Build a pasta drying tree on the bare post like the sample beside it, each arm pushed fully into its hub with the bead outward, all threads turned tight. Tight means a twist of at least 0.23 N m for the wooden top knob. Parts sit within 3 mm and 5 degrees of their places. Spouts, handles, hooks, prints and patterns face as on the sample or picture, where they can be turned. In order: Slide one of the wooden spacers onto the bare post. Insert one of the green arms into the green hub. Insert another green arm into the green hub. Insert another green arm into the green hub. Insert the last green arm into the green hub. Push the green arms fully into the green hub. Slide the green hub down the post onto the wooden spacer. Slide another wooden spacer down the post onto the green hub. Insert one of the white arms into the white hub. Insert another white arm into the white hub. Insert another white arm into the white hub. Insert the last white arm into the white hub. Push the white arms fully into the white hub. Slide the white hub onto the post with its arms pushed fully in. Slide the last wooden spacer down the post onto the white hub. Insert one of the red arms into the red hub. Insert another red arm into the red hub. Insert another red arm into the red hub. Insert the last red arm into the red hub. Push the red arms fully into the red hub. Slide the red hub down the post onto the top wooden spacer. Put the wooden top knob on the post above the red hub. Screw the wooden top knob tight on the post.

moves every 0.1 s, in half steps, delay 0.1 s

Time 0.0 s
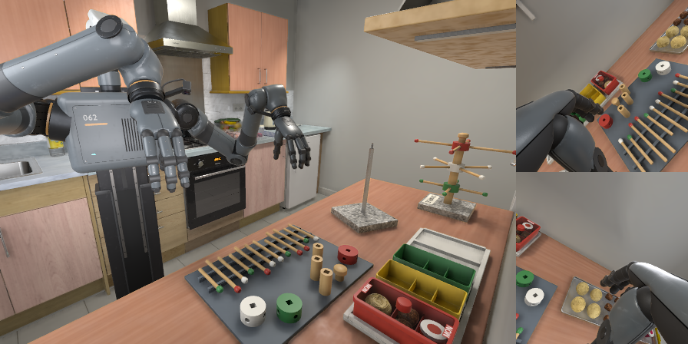C517 R459536367500600499550499413096t517487622i529606624m506607625r482607621e361511369 L523553452499600500450500586096t517513622i529394623m506393625r482393621e478565530

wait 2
Lr501511502
Lr504542495
Lr505563468
Lr503550450
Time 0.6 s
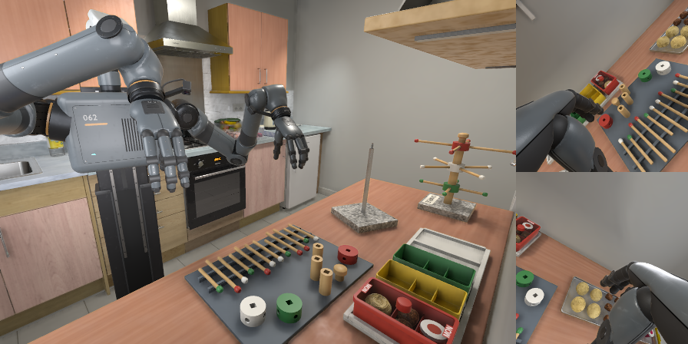C517 R459536367500600499550499413096t517487622i529606624m506607625r482607621e361511369 L523553452499600500450500586096t517513622i529394623m506393625r486438613e478565530

Lr501523457
hold
Lr500501493
Lr500499495
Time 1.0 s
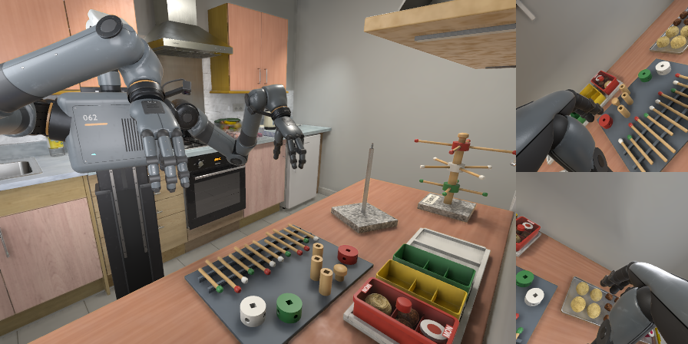C517 R459536367500600499550499413096t517487622i529606624m506607625r482607621e361511369 L523553452499600500450500586096t517513622i529394623m506393625r487461570e478565530

hold
Rr501490501
Rr504458495
Rr505437468
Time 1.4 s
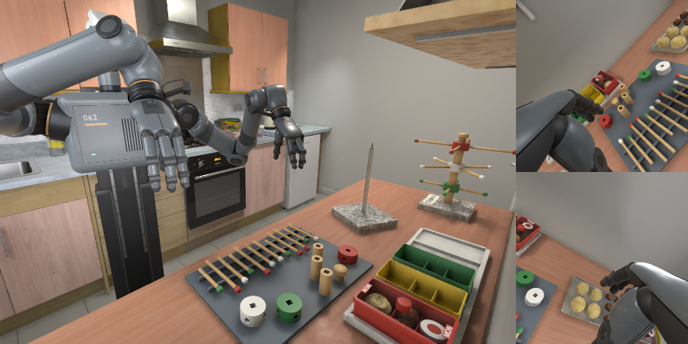C517 R459536367500600499550499413096t517487622i529606624m506607625r484590622e361511369 L523553452499600500450500586096t517513622i529394623m506393625r487460567e478565530

Rr503450449
Rr501478455
hold
Rr500500492
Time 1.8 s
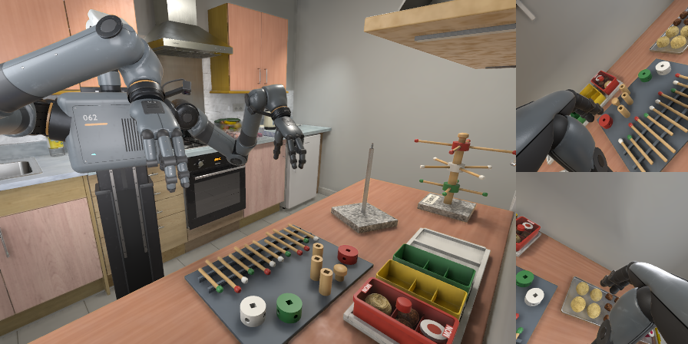C517 R459536367500600499550499413096t517487622i529606624m506607625r487540571e361511369 L523553452499600500450500586096t517513622i529394623m506393625r487460567e478565530

Lt500499500
R498500501499502498500t500506502i499494501m500494500 L500496500499500502500t500494502i499506501m500506500
R498502501501506496500t500511502i499489501m500488500 L501490498497500503500t500489502i499511501m500512500
R491506498502514491500t500512501i499489500m500488500 L511498482494500508500t500486501i499511500m500512500
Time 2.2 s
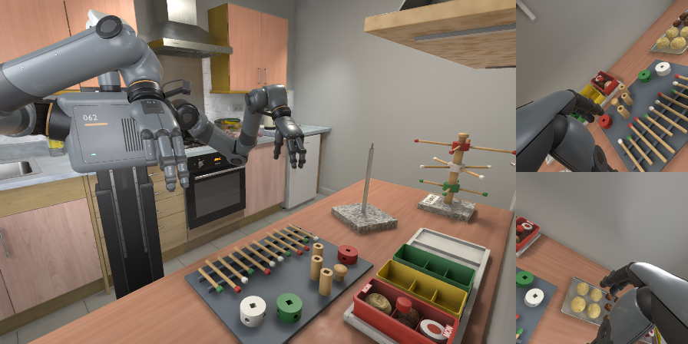C517 R459536367501600499549499413096t517490623i529602625m506603625r487540567e361511369 L523552452498600499450500586095t517510623i529398625m506397625r487460567e478565530

R483512499502524485500t500512500i499488500m500488500 L524514462491500513500t500489500i499512500m500512500
R472522498503530482500t500510500i499488500m500488500 L535534442490500515500t500491499i499512500m500512500
R462530498507532481500t500512500i499487500m500488500 L542552430490498515500t500489500i499506500m500512500
R451538497508532483500t500513500i499488500m500488500 L545564427490498515500t500493500i500505500m500505500
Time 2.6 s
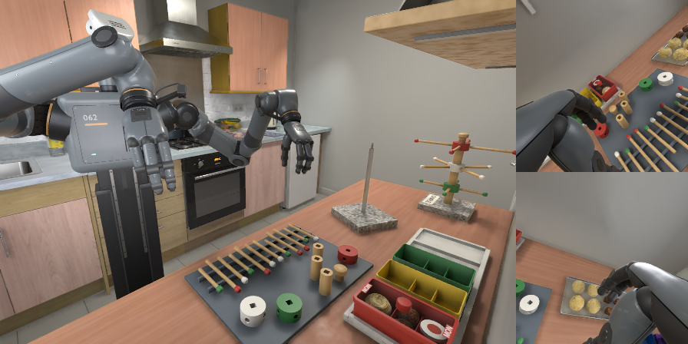C517 R454540367514599501529496404061t517507624i527583625m506585625r487540567e355515367 L530558441487599492449500586061t517493623i527415625m506415625r487460567e482565523

R446542499510532485500t500511500i499488500m500488500 L545568427489498513500t500499500i500501500
R440544503511532487500t500510500i499488500m500488500 L543568427489496512500t500491499i500506500m500504499r500500499
R437546504513532488500t500509500i499493500m500489500e451540497 L544570429489496513500t500498500i500503500m500502500r500500501
R433548505514534490500t500510500i500495500m500495500 L542574430490494515500t500492500i500505500m500505500r500500499
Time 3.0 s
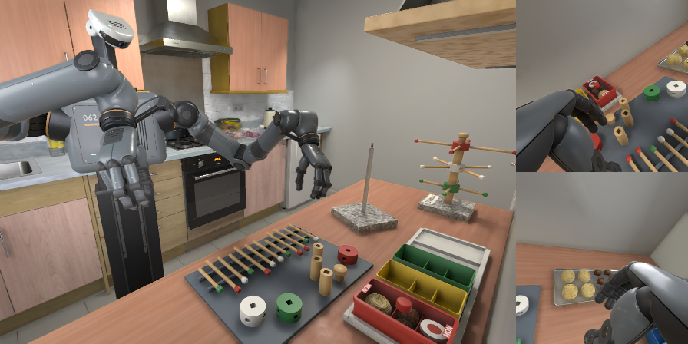C517 R443548367525597503508501400035t517519624i526570625m506572625r487540567e346520366 L538571427478596486448501585051t517486623i527419625m506419624r487460566e484566516

R431548507516534489500t500499500i500499500m500499500 L541578432488494516500t500502500i500499500m500500501r500500501
R429548508516532491500t501510498i499492499m500494498r500500499e436518502 L533578441488492516500i500499500m500499500
R427548508517532493500t500503500i500498500m500498500r500501500e432506503 L522574452488492516500
R426546511517532495500t500509498i500497499m500496499r500500499 L510560470489494513500
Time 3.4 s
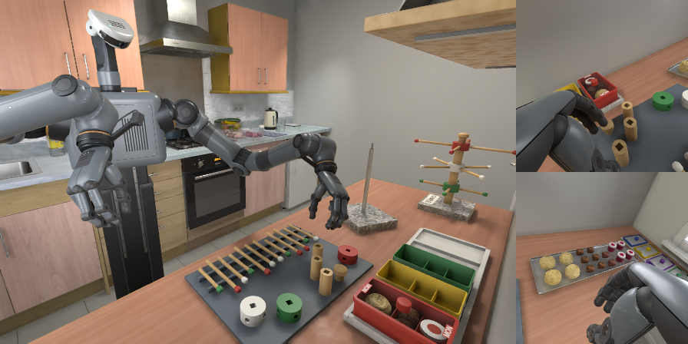C517 R427560369535593507481514403019t518529623i525564624m506565624r487540566e330527366 L546589412465591476444500583051t517487623i527419625m506419625r487460567e485569501

R427544513520532496500t501517495i499493498m500492498r500500497 L502538487494494508500r500500499
R427544513520532496500t500498500i500502500m500501500r500500501 L499518496497496503500
R425542515520532498500
R427540515518532499500t499490503r500500502
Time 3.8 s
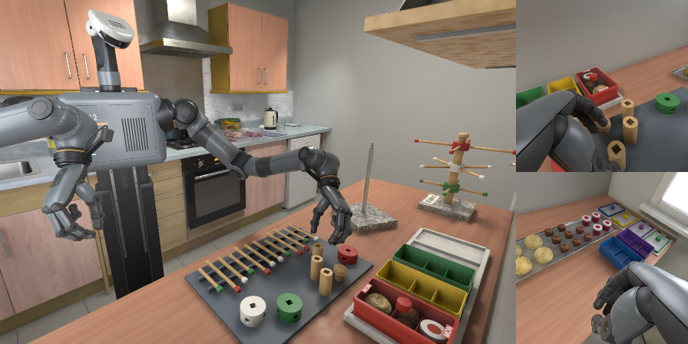C517 R413569371540591511462527412012t518535622i525563624m506563623r487540566e319531369 L546595410462588473441500581052t517487623i527419625m506419624r487460567e484570500

R429540514519532501500i500502501m500502501
R434538515521532502500
R434536517522532504500
R434534517522532504500
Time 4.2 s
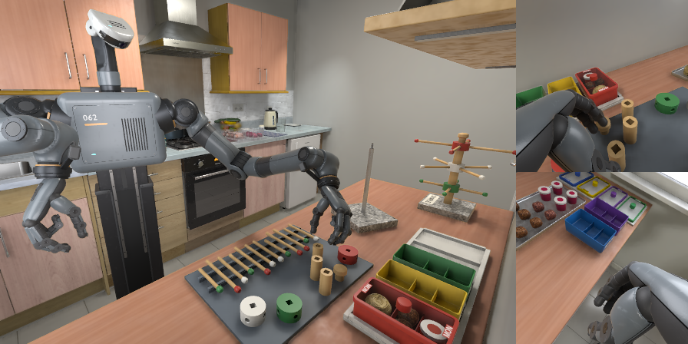C517 R398577375543589514442539429022t517528624i525566625m506566625r487540567e306533373 L546595410462588472441500581052t517487623i527419625m506419624r487460566e483570500

R436532516520530505500
R438530516520530505500
R440530517521530507500
R444526516521530508500
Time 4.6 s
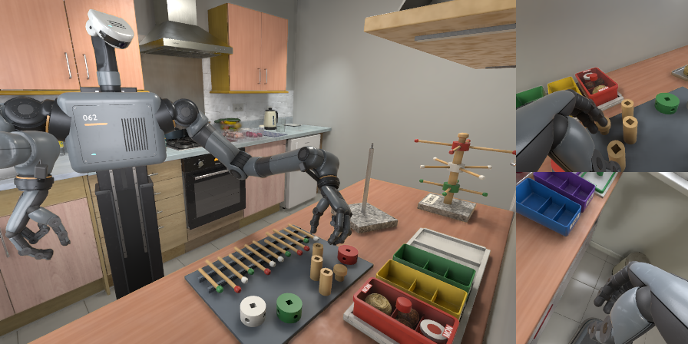C517 R384584378544588518427547451022t517528624i525566625m506566625r487540567e295532380 L546594410462588472441500581052t517487623i527419625m506419624r487460566e483571500

R446524516519532509500e465494525
R446524516519532509500e466492526
R449522517519530509500e470490525
R453520516519530509500
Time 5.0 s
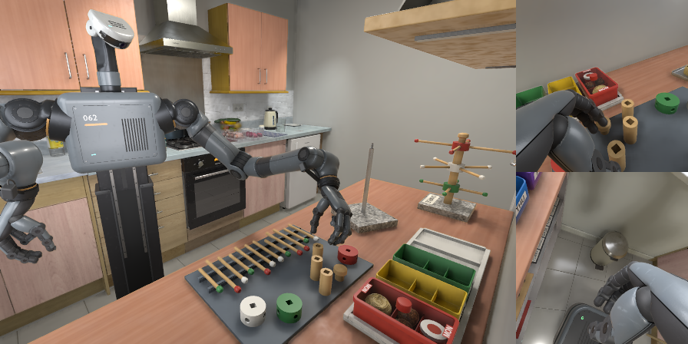C517 R371590382543588521414547480022t517528624i525566625m506566625r487540567e286529387 L546594410462588472441500581052t517487623i527419625m506419624r487460566e483570500

R454520515520532511500
R456518515518532511500
R459516516516530512500
R461516515517530514500
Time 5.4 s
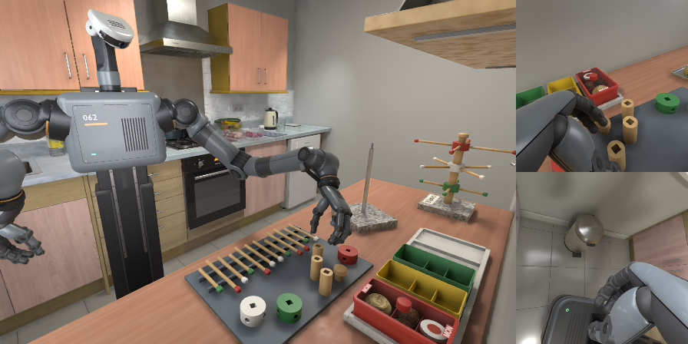C517 R363594385542588522409542504022t517528624i525566625m506566625r487540567e282527390 L546595410462588472441500581052t517487623i527419625m506419624r487460566e483570500

R462514513517532514500
R464512512517532514500
R467512514517532514500
R468512513515532515500
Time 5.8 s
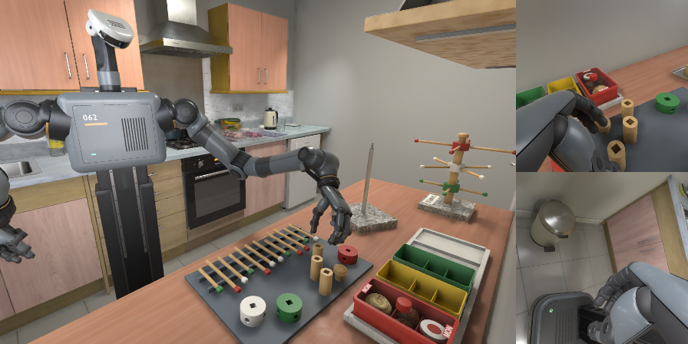C517 R353597389538589524410529534022t517528624i525566625m506566625r487540567e279524394 L546595410462588472441500581052t517487623i527419625m506419624r487460566e483570500

R470510513512530513500
R472510512513530515500
R474508512513532515500
R476508511513532515500
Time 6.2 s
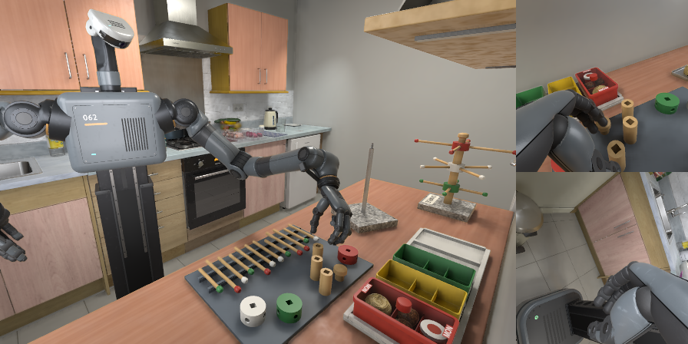C517 R347599392534591524419515556022t517528624i525566625m506566625r487540567e277523396 L546595410462588472441500581052t517487623i527419625m506419624r487460566e483570500

R478506511513532515500
R479506508511532516500
R481506507509532516500
R484504509509532516500
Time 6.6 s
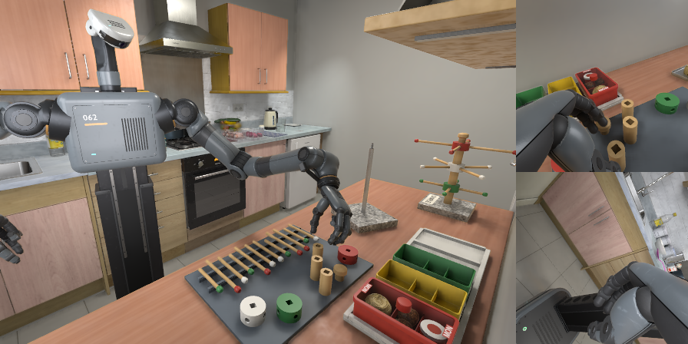C517 R343601394529593524434501575022t517528624i525566625m506566625r487540567e276522397 L546595410462588472441500581052t517487623i527419625m506419624r487460566e483570500

R486504508509534518500
R488504508507534519500
R487504506505532517500
R489502505505532517500
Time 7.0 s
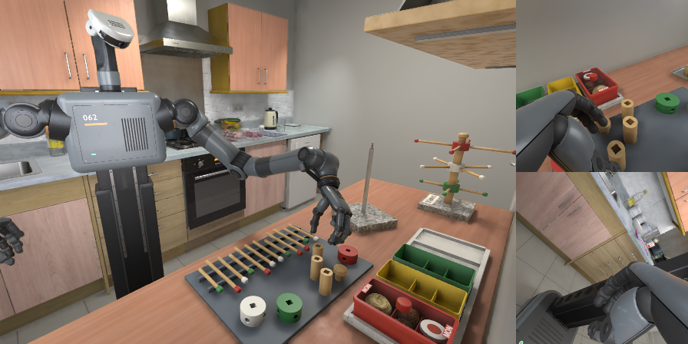C517 R339602395522595523455489589022t517528624i525566625m506566625r487540567e275520398 L546595410462588472441500581052t517487623i527419625m506419624r487460566e483570500

R491502505505532517500
R493502504505532517500
R493502504503534518500e495496510
R495502504503532518500
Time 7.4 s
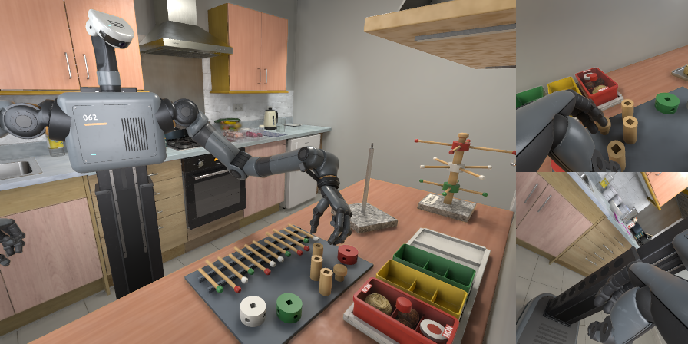C517 R337602396515597521480482596022t517528624i525566625m506566625r487540567e274519400 L546595410462588472441500581052t517487623i527419625m506419624r487460566e483571500

R497500505501532518500
R499500502501532518500
R501500502501530516500
R500500500500524515500
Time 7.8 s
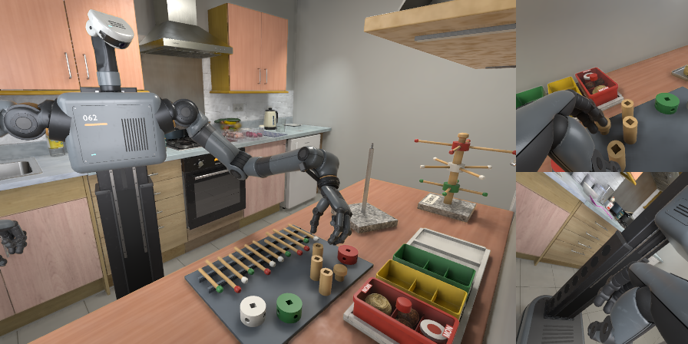C517 R337602397507598520503480598022t517528624i525566625m506566625r487540567e273517401 L546594410462588472441500581052t517487623i527419625m506419624r487460566e483571500

R500500500499518511500
R500500500499510504500
hold
hold
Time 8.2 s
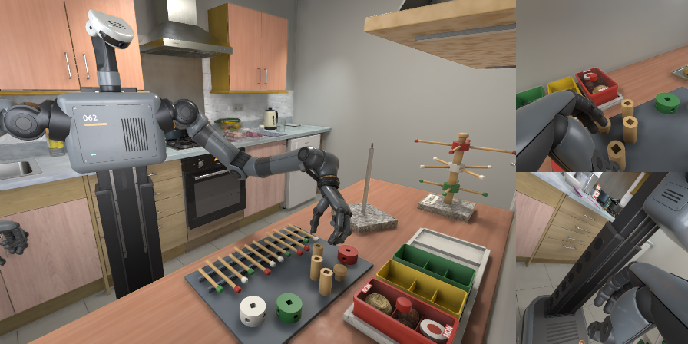C517 R337602397503598519515481597022t517528624i525566625m506566625r487540567e273515401 L546594410462588472441500581052t517487623i527419625m506419624r487460566e483571500

L498504499t500496500i500503500m500503500
L495512497t500495500i500505500m500505500
L493522496t500495500m500505500
L490530493t500496500i500505500m500505500
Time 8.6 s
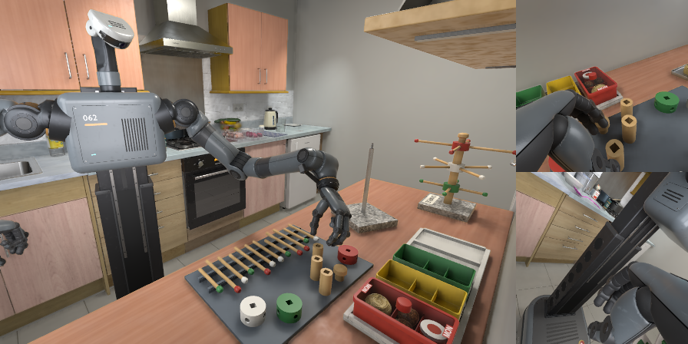C517 R337602397503598519515481597022t517528624i525566625m506566625r487540567e273515401 L545597409462588472441500581043t517483623i526423625m506423624r487460566e483571500

L487534491t500496500i500505500m500505500
L488532493i500505500m500505500
L493524496t500497500i500505500m500505500
L495516497t500497500i500505500m500505500
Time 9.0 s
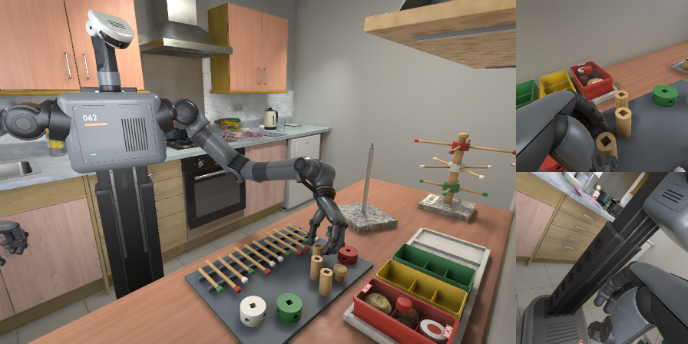C517 R337602397503598519515481597022t517528624i525566625m506566625r487540567e273515401 L543603408462588473441500581035t517480623i526428625m506428624r487460566e481573499

L496508499t500497500i500505500m500505500
L498502499498498501500t500496500i500505500m500505500
L500500500t500496500i500505500m500505500
L500500500500500500500t500496500i500505500m500505500
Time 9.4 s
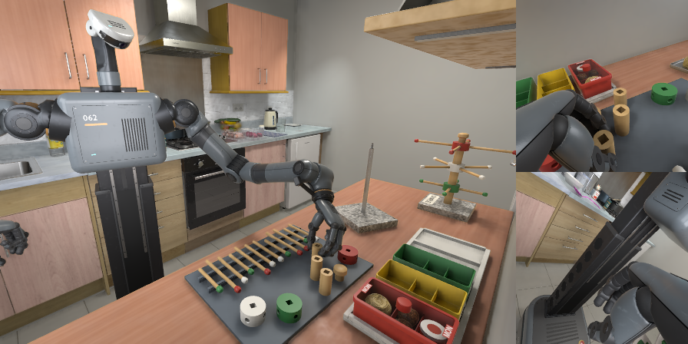C517 R337602397503598519515481597022t517528624i525566625m506566625r487540567e273515401 L542604408462588471441501581024t517476623i525435625m506435625r487460566e480574500

Lt499500500i500501500m500501500
Lt501485496i499507498m500506497r500500499
Lt503470490i499514495m500513494r500500497
Lt505460483i498519492m500518491
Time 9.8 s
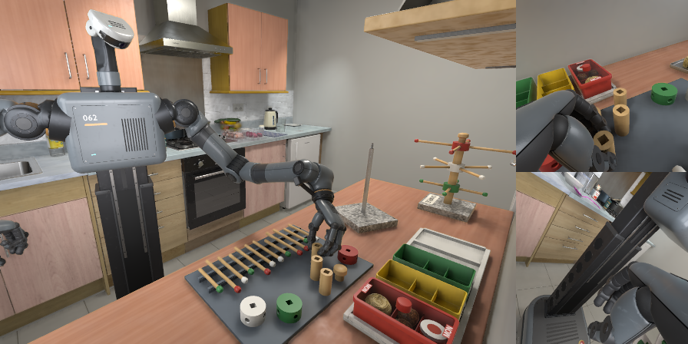C517 R337602397503598519515481597022t517528624i525566625m506566625r487540567e273515401 L542605408462588472441500581020t517474623i525437625m506437624r487460565e480574499

Lr500500497
Lt505461483i498521492m500520491r500500497
Lr500500497
Lr500500497
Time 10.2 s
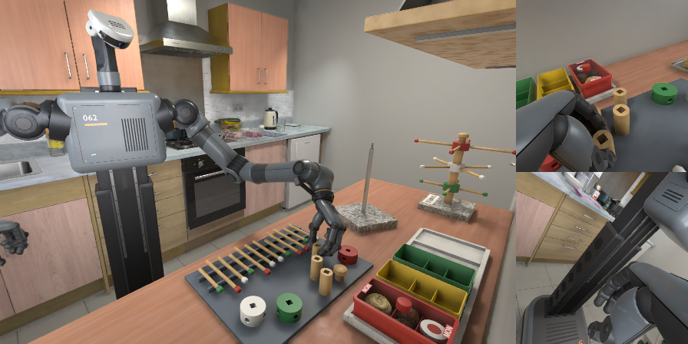C517 R337602397503598519515481597022t517528624i525566625m506566625r487540567e273515401 L542604408462588472441500581019t516473623i525437625m506437624r487460561e480574499

hold
L500498500r500499497
L500492500
L500484500
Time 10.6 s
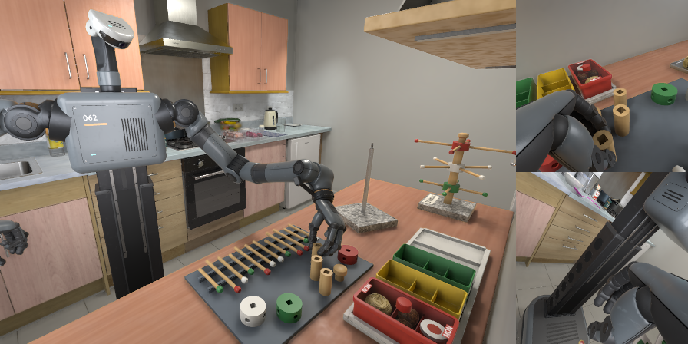C517 R337602397503598519515481597022t517528624i525566625m506566625r487540567e273515401 L542604408462588472441500581019t516473623i525437625m506437625r487459558e480574500

L501474502500494500500m500520490r500499499
L502464506500488500500
L508444514500480500500
L514426525500472500500
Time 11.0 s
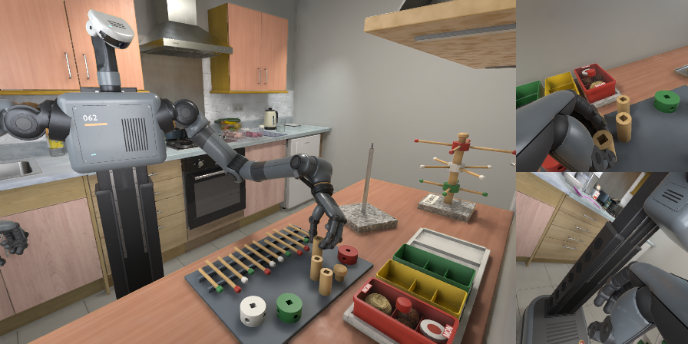C517 R337602397503598519515481597022t517528624i525566625m506566625r487540567e273515401 L542598408464588470436500577019t516473623i525437625m506437625r487458557e480574501

L517412530501470502500
L522402533501472502500
L523398535500474500500
L522398533500476500500
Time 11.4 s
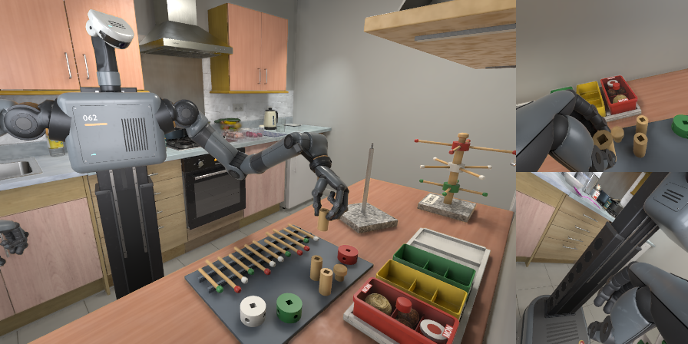C517 R337602397503598519515481597022t517528624i525566625m506566625r487540567e273515401 L547578415471588462421500561019t516473623i525437625m506437625r487458557e481572505

L522398533502476499500
L522398533502474499500
L517410530500472500500
L513428523500472500500t507461482r500499499
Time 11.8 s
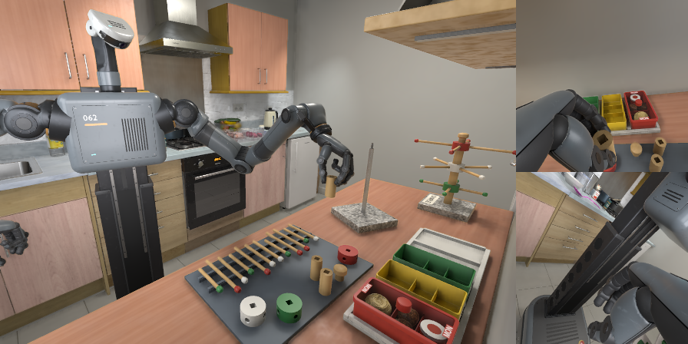C517 R337602397503598519515481597022t517528624i525566625m506566625r487540567e273515401 L553554422480588457409500542019t516473623i525437625m506437625r487458557e487565505

L508456514500478500500
L504480507500484500500
L502494501
hold
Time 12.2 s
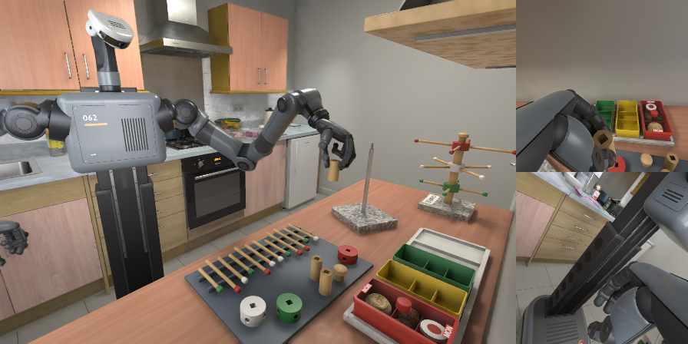C517 R337602397503598519515481597022t517528624i525566625m506566625r487540567e273515401 L554548424486588455405500531019t517472623i525437625m506437625r486457556e489563505

hold
hold
R500496500 L500496500
R500486500e500486500 L500486500e498490494
R500472500e500472500 L500472500e496474495
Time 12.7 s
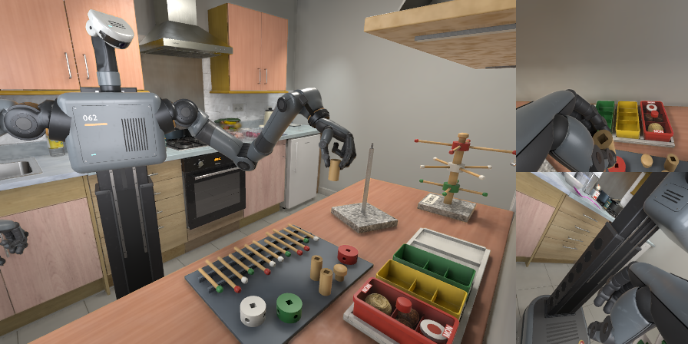C517 R337601397503598519515481597022t517528624i525566625m506566625r487540567e273513401 L554546424485588455405500531019t517472623i525437625m506437625r486457556e489562504

R498460501e500460500 L498460501e498460499
R499450502e500450500 L499450502e502452499
R501444502e502442499 L499444502e506450498
R500454500e502452499 L500452500e504456499
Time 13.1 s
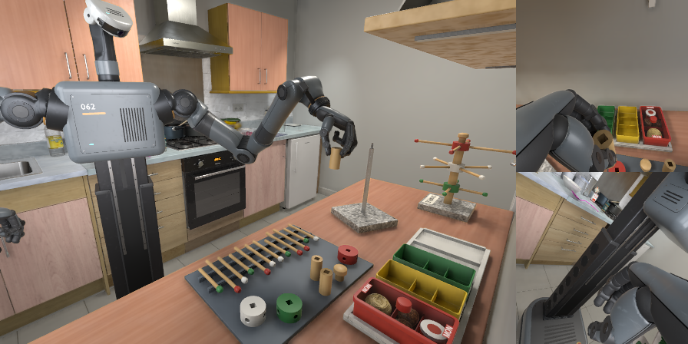C517 R337590397503598519515481597022t517528624i525566625m506566625r487540567e274502401 L554536424486588455405500531019t517472623i525437625m506437625r486457556e489553504

R500460500e500462500 L502462499e500460500
R500458500e500460500 L500460500e500458500
R500460500e500460500 L500458500e500458500
R498460501e500462500 L498460501e500460500
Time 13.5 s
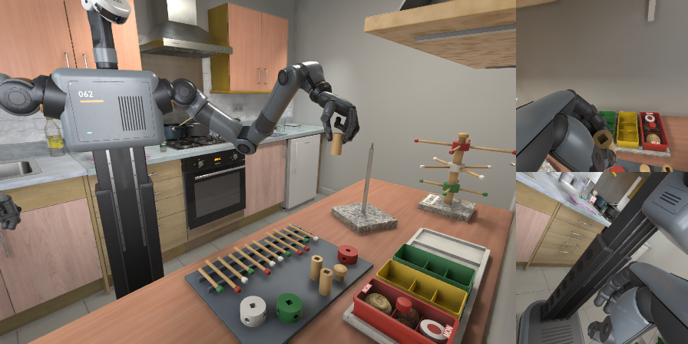C517 R337581397503598519515481597022t517528624i525566625m506566625r487540567e274494401 L554527424485588455405500531019t517472623i525437625m506437625r486457556e489544504

R498462501e500462500 L500462500t505462483i498522491e498460501
R500460500e500460500 L500460500e498458501
R502464499e499466498 L500464500e496460501
R500474500e499476498 L500474500e495468504
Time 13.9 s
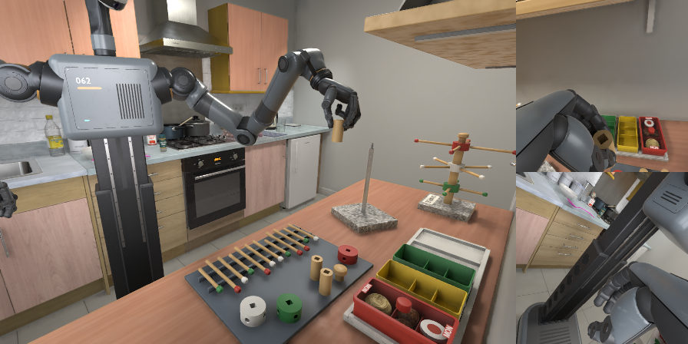C517 R337573397503598519515481597022t517528624i525566625m506566625r487540567e273485401 L554519424485588455405500531019t517473623i525437625m506437625r486457556e489535504

hold
hold
hold
hold
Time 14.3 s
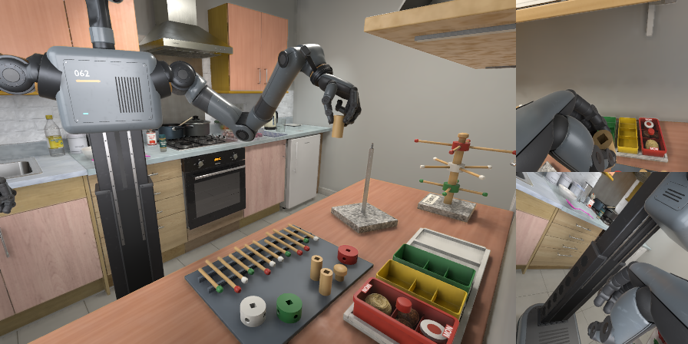C517 R337572397503598519515481597022t517528624i525566625m506566625r487540567e273484401 L554518424485588455405500531019t517473623i525437625m506437625r486457556e488533504

hold
hold
B500500504
B500500510
B500500519
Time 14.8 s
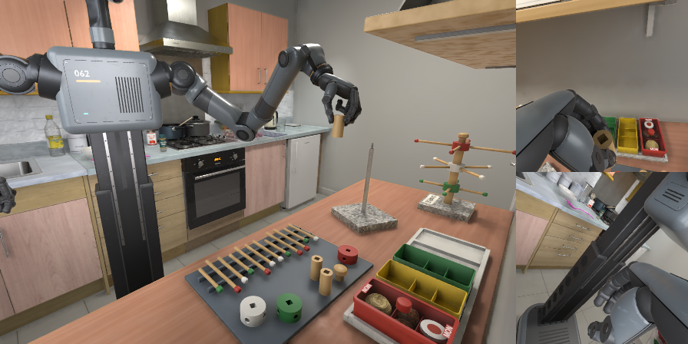C517 R337572397503598519515481597022t517528624i525566625m506566625r487540567e274484400 L554517425486588455405500530019t517473623i525437625m506437625r486457556e488533505

B500500526
R502498501 L501500504 B500500533
B500500539
L501498504 B500500546
